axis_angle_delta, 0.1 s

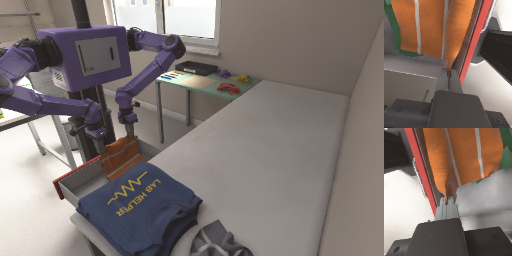R 239 -160 818, 1 0 -100, 100 3 1, 3. L 234 20 818, 1 0 -100, -100 -3 -1, 6. Base. Camera 1077 -551 1416, -52 69 -50, 80 61 0

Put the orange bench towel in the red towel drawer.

right position: 1.7 0.0 -0.5; rotation: 0.00 -1.00 0.00 2.0; gripper: 0.0
left position: 1.7 0.1 -0.5; rotation: 0.00 -0.97 -0.24 2.1; gripper: 0.4
base: 0.0 0.0 0.0
